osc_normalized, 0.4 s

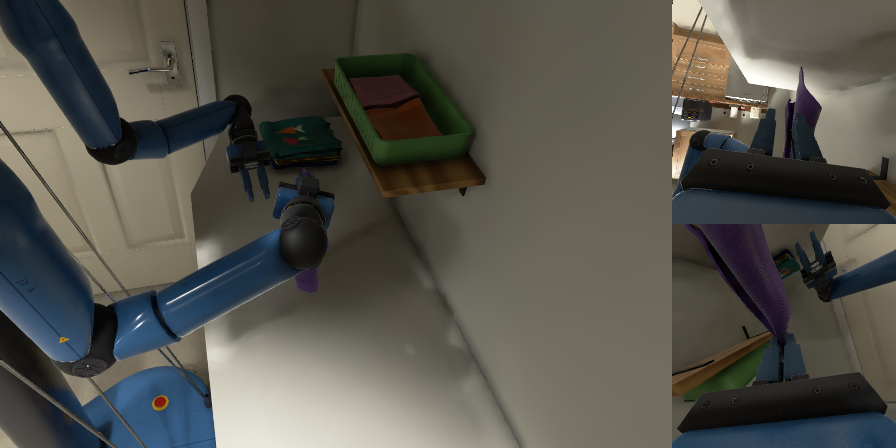R 481 37 1160, 24 93 -29, -93 30 19, 9. L 420 224 984, 8 -89 -45, 100 7 4, 26. Base. Camera 304 -658 1759, 24 68 -70, 96 -27 7

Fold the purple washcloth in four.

[-0.107, 0.122, -0.005, 0.186, -0.020, 0.105, 0.89, -0.005, -0.016, -0.073, -0.058, 0.064, -0.066, 0.45, 0.000, 0.000, 0.000]
